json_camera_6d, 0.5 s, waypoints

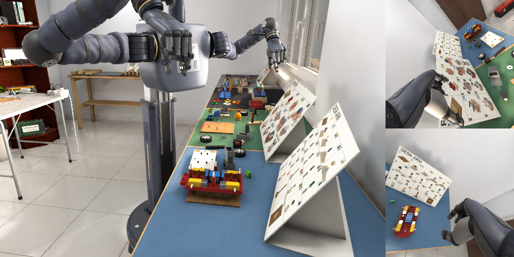R -39 -142 629, 0 94 33, 83 18 -53, 16, tips 15 25 124, 15 69 126, 6 44 74, -10 40 66, -22 39 59. L 383 -284 1241, 13 94 32, 2 -33 95, 67, tips 15 9 124, 15 -101 125, 6 -43 74, -10 -40 66, -21 -39 59. Base. Camera 1216, 0 -94 -33
{"right": {"position": [-0.039, -0.142, 0.629], "rotation": [0.558, -0.280, 0.782, 0.830, 0.182, -0.527], "gripper": 0.016, "thumb": [0.015, 0.025, 0.124], "index": [0.015, 0.069, 0.126], "middle": [0.006, 0.044, 0.074], "ring": [-0.010, 0.040, 0.066], "little": [-0.022, 0.039, 0.059]}, "left": {"position": [0.383, -0.284, 1.241], "rotation": [-0.992, 0.116, 0.058, 0.017, -0.325, 0.946], "gripper": 0.067, "thumb": [0.015, 0.009, 0.124], "index": [0.015, -0.101, 0.125], "middle": [0.006, -0.043, 0.074], "ring": [-0.010, -0.040, 0.066], "little": [-0.021, -0.039, 0.059]}, "base": [0.000, 0.000, 0.000]}

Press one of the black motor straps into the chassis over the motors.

{"right": {"position": [-0.039, -0.143, 0.630], "rotation": [0.557, -0.280, 0.782, 0.830, 0.182, -0.527], "gripper": 0.016, "thumb": [0.015, 0.025, 0.124], "index": [0.015, 0.068, 0.126], "middle": [0.006, 0.044, 0.074], "ring": [-0.010, 0.040, 0.066], "little": [-0.021, 0.040, 0.059]}, "left": {"position": [0.412, -0.306, 1.302], "rotation": [-0.977, 0.164, -0.132, -0.180, -0.318, 0.931], "gripper": 0.067, "thumb": [0.015, 0.009, 0.125], "index": [0.015, -0.103, 0.125], "middle": [0.006, -0.043, 0.074], "ring": [-0.010, -0.040, 0.066], "little": [-0.021, -0.040, 0.059]}, "base": [0.000, 0.000, 0.000]}
